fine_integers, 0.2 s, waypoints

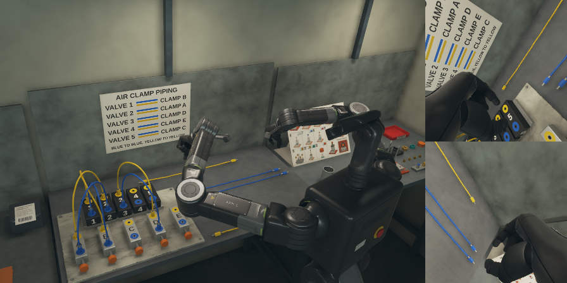R 496 -196 262, -4 -37 -93, 100 -4 -3, 13, tips 15 27 124, 15 67 125, 7 44 74, -10 40 66, -22 39 60. L 605 213 265, 9 33 -94, -93 35 4, 14, tips 15 -27 125, 15 -67 126, 6 -44 74, -10 -40 66, -21 -39 59. Base. Camera -430 913 1110, 67 -54 -52, -60 -80 5
49620,-19604,26178,20629,19862,-4317,1261,1527,2745,12410,1550,6661,12523,662,4352,7384,-1022,3992,6635,-2174,3869,5988,60455,21268,26498,-16162,23588,3323,1373,1493,-2652,12488,1540,-6681,12585,623,-4368,7416,-956,-4007,6591,-2124,-3944,5946,0,0,0

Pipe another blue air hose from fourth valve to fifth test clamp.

51210,-25807,22178,19573,17510,-6826,1263,1555,2748,12422,1491,6717,12601,657,4365,7362,-1031,4018,6553,-2149,3863,5986,61649,17866,22498,-15515,20789,5301,1363,1511,-2630,12488,1530,-6652,12583,613,-4392,7392,-959,-4093,6584,-2058,-3960,5937,40,-33,2
